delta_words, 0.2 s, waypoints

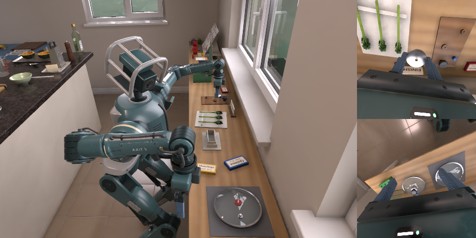R -2 581 477, 0 100 0, 21 0 98, 110. L 232 737 1438, -1 100 0, 22 0 98, 48. Base. Camera 859, -2 54 84, 100 4 0

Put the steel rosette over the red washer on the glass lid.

R near 1 L right 0 close 13 B505474500
